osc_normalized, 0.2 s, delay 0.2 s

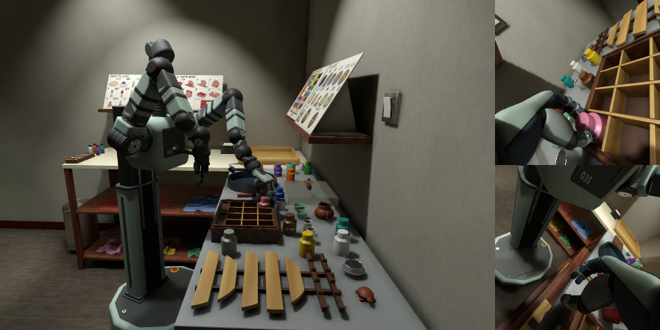R 339 -120 946, 2 -14 -99, -44 89 -13, 29, tips 13 19 104, 20 60 105, 5 60 105, -9 34 56. L 570 -10 883, 13 -5 -99, -97 19 -14, 29, tips 13 -17 105, 20 -58 106, 5 -58 106, -8 -36 46. Base. Camera 968 -995 1282, -42 87 -25, 90 44 1

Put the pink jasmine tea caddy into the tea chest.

[0.075, 0.245, -0.108, 0.044, 0.009, -0.071, 0.27, 0.000, 0.000, 0.000, 0.000, 0.000, 0.000, 0.000, 0.000, 0.000, 0.000, 0.000, 0.000, -0.032, 0.279, 0.030, 0.006, 0.024, 0.015, -0.14, 0.000, 0.037, 0.000, 0.000, -0.048, 0.000, 0.000, -0.047, 0.000, 0.000, 0.013, 0.029, 0.000, 0.000, 0.000]
